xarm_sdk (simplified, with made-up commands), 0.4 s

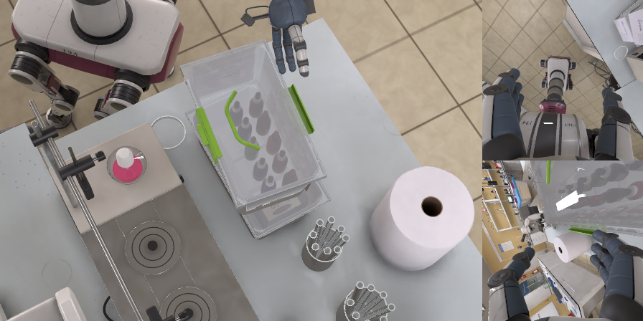R 687 -375 373, 44 -71 -55, -25 49 -83, 93, tips 0 -56 145, 23 55 147, 0 55 147, -23 54 147. L 388 -39 514, 0 0 -100, 0 -100 0, 126, tips 0 76 145, 23 -74 147, 0 -74 147, -23 -74 147. Camera 715 -1156 1774, -5 36 -93, 96 28 5
right.set_servo_cartesian([686.8, -375.1, 373.2, -123.5, 2.2, -149.3])
right.set_gripper_position(625)
right.move_thumb(0.0, -55.8, 145.1)
right.move_index(23.0, 54.7, 146.9)
right.move_middle(0.0, 54.7, 147.0)
right.move_ring(-23.0, 54.4, 146.8)
left.set_servo_cartesian([387.8, -38.8, 514.1, 180.0, -0.1, 0.0])
left.set_gripper_position(850)
left.move_thumb(0.0, 75.8, 144.9)
left.move_index(23.0, -74.1, 146.5)
left.move_middle(0.0, -74.1, 146.5)
left.move_ring(-23.0, -74.1, 146.5)

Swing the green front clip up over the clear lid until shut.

right.set_servo_cartesian([693.7, -362.0, 340.1, -124.9, 0.2, -156.7])
right.move_index(23.0, 54.9, 147.0)
right.move_middle(0.0, 55.1, 146.9)
right.move_ring(-23.0, 54.6, 146.8)
left.set_servo_cartesian([387.4, -39.3, 514.2, 180.0, 0.0, 0.0])
